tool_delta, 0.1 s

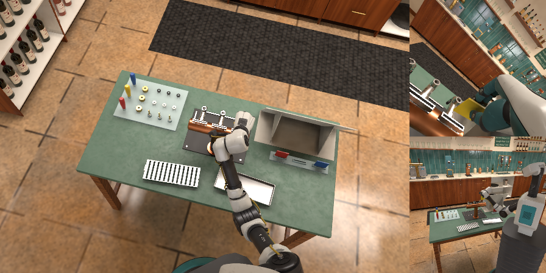R 228 1239 692, 20 93 30, 19 -34 92, 0, tips 15 38 124, 24 52 125, 6 53 125, -10 43 56, -22 42 51. Base. Camera 1552, 5 89 45, 100 -6 0

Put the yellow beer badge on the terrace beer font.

R505494515500500500500t502515495i498492497m500493497r500499500l500500500 B500500500
